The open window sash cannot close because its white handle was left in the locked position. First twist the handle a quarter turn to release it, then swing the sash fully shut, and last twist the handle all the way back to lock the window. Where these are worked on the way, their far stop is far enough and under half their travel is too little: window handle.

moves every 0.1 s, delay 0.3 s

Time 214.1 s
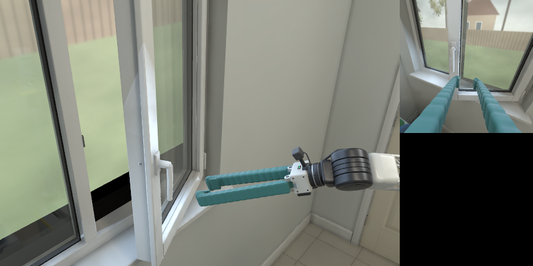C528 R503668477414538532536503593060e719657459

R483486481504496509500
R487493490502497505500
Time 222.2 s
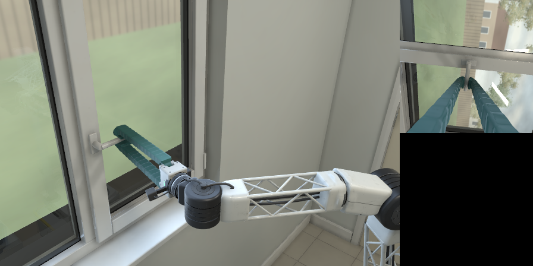C528 R437640509439501580501400502012e628651447

R495520498481500516500
R494521497481500516500
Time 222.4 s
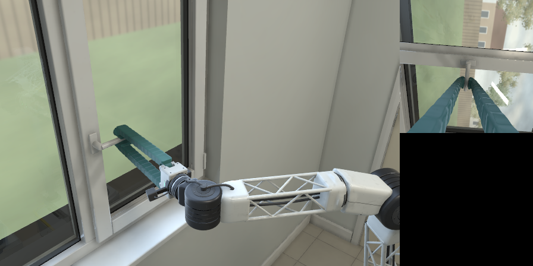C528 R437640509439500579505400503013e628651447

R493521496481500516500
R492520495481500516500
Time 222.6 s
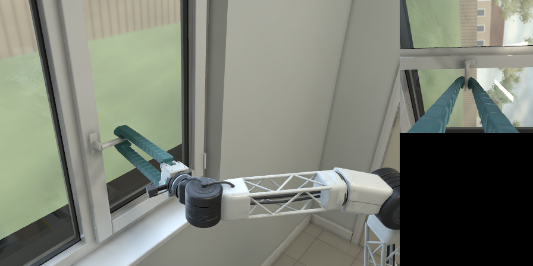C528 R437641509439502579510401510015e628651447

R491520493480500515500
R489519492480500515500
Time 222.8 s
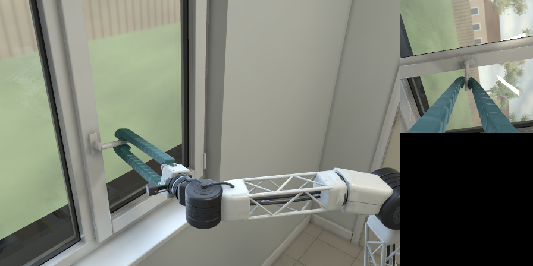C528 R437644509439504579522405522015e628651447

R488518491481499515500
R487517489481499515500
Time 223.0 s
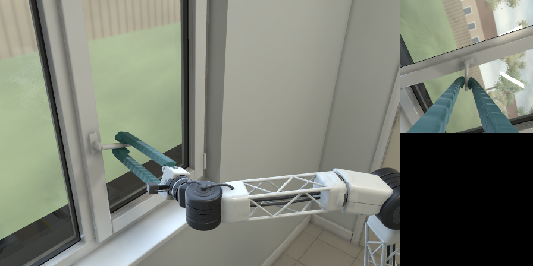C528 R436646509438505579529409529016e628651447

R486517488481499515500
R485515487481499515500
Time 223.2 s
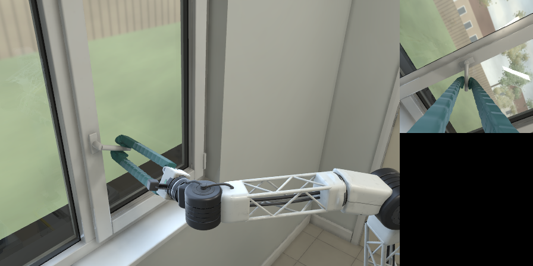C528 R435649508438509578539417540016e627651447

R484514486481499515500
R484512485481499515500
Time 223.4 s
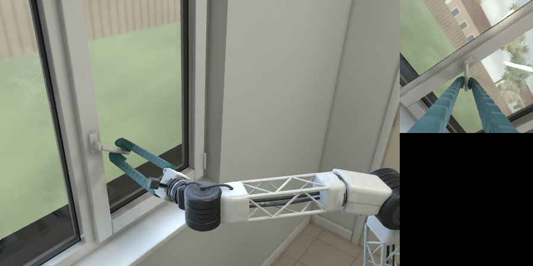C528 R434652507437510577546425548016e627651447

R483510485482499516500
R483508485482499516500
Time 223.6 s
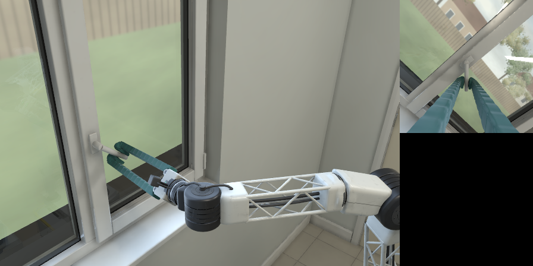C528 R434653505436512576551433553016e627651446

R483506485482499516500
R483504485481499515500
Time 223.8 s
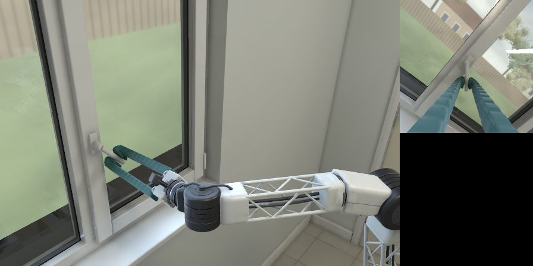C528 R432656503434514574558446561015e627651446

R484503486481499515500
R484501486482499516500
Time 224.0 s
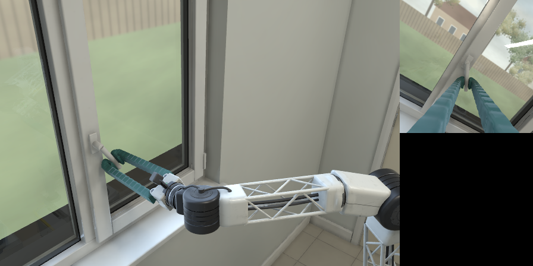C528 R429658501433514573563458566014e627651446

R484500485483499516500
R485498486484499515500
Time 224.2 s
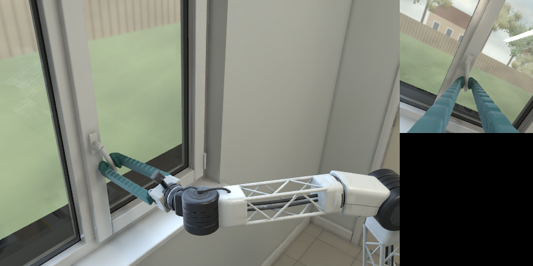C528 R427659499432516571566471570013e626651446

R486497488485498513500
R488497490488498510500
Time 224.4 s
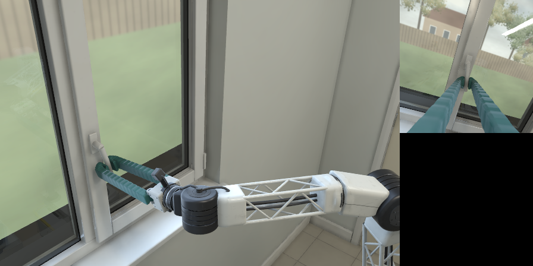C528 R425660497430517570568484572013e625651446

R490497492491498508500
hold
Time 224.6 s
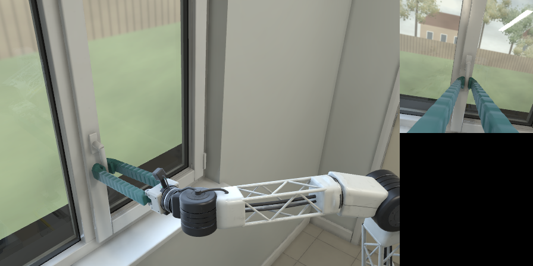C528 R424660494429517568569497572012e625652445

R491497494
hold
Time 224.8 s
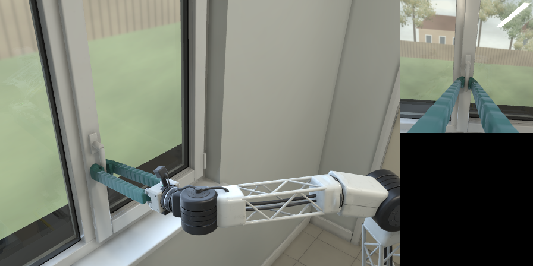C528 R423660494428518567568505573013e625651446

hold
R490501494496499504525
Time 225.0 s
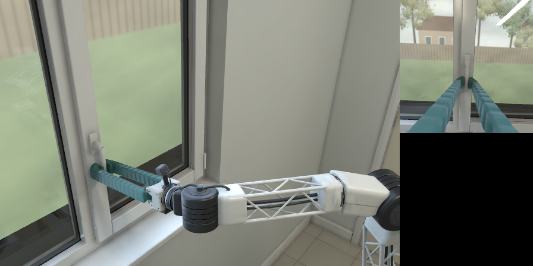C528 R423660494427518566568508573015e626651446

hold
hold
hold
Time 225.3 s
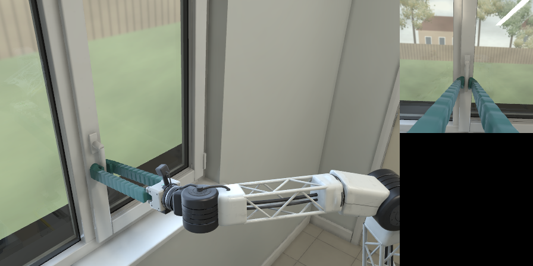C528 R423660494427518566568508573015e626651446

hold
hold
hold
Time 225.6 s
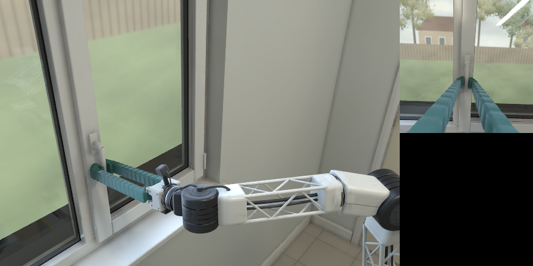C528 R423660494427518566568508573015e626651446

hold
R502503499499500501505
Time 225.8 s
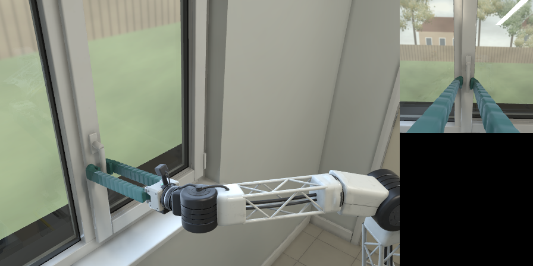C528 R421660492426518565567510573034e625651446

R507502497
R517499491500500500516
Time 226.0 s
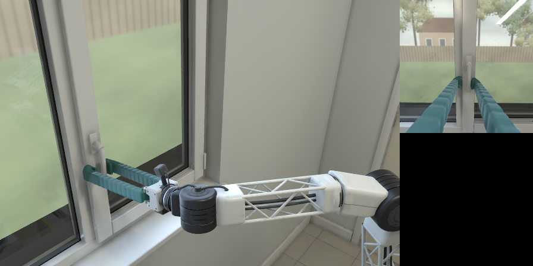C528 R421659492426518565567511573041e625651446

R526496484500500500500
R532493478499500500519
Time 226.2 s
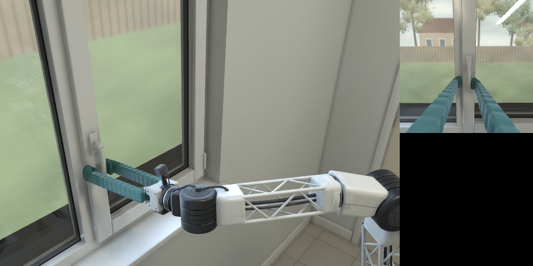C528 R421659492426517565567512573042e625651446

R533494474
R531493472
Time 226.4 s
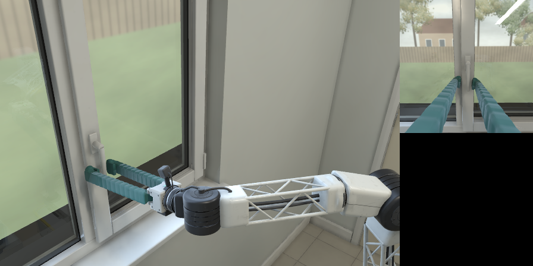C528 R424660491426517565567512573050e628651446

R528494474
R522495481
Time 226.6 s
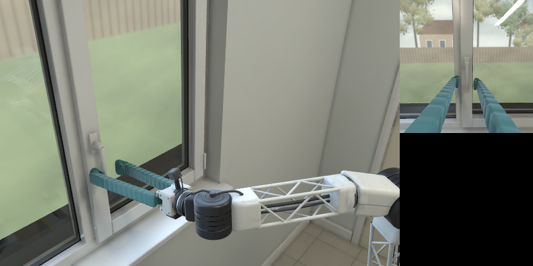C528 R431658486426516565567513573067e634650446

R514497488
R507499494
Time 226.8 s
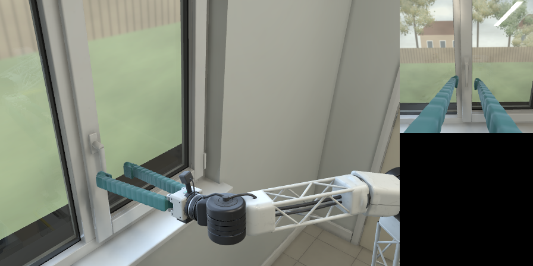C528 R436657482426517565567513573069e639649446

R503499497
R501500500500500500500
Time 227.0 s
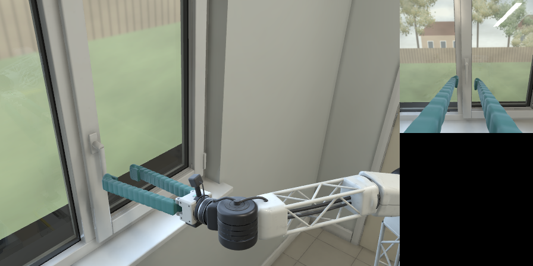C528 R443655476426517565567513573069e643649446

hold
hold
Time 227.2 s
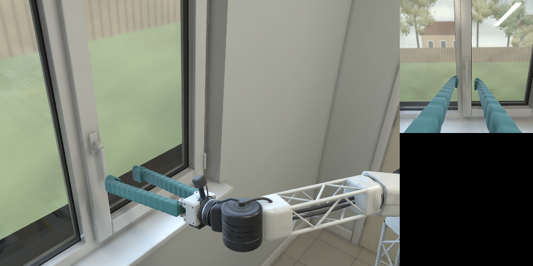C528 R444655474426517565567513573069e644649446

hold
hold
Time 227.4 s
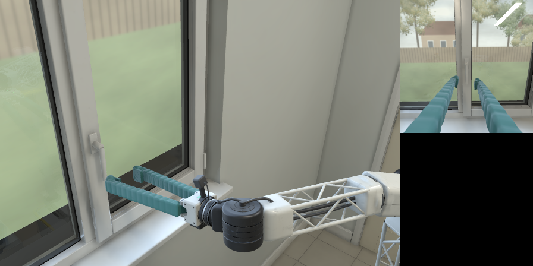C528 R444655474426517565567513573069e644649446

R500499500
hold
R500500500
hold
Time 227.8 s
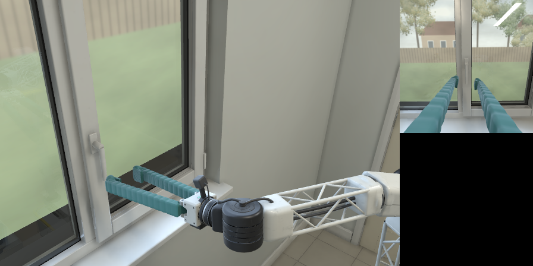C528 R445655474426517565567513573069e644649446

hold
hold
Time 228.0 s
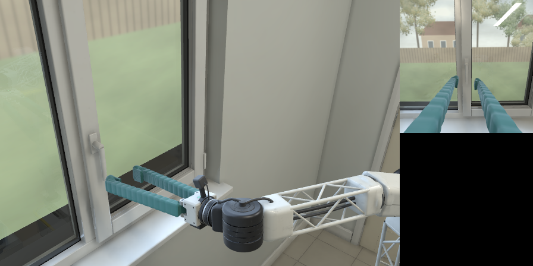C528 R444655474426517565567513573069e644649446

hold
hold
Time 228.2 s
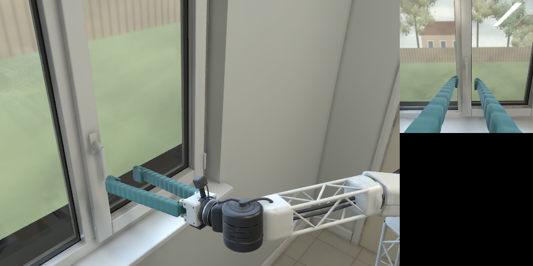C528 R444655474426517565567513573069e644649446

hold
hold
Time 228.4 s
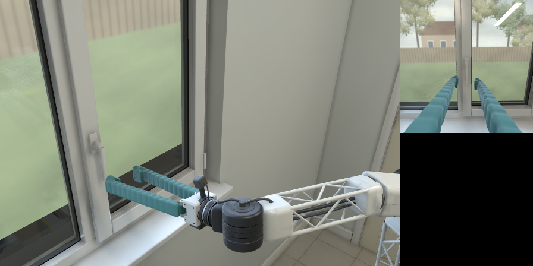C528 R444655474426517565567513573069e644649446

hold
hold
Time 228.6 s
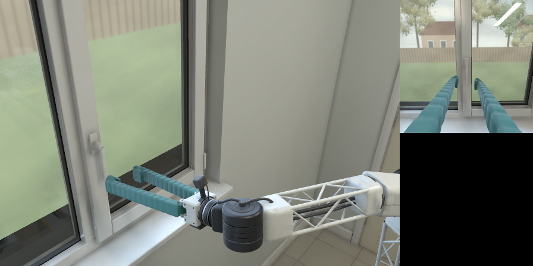C528 R444655474426517565567513573069e644649446

done
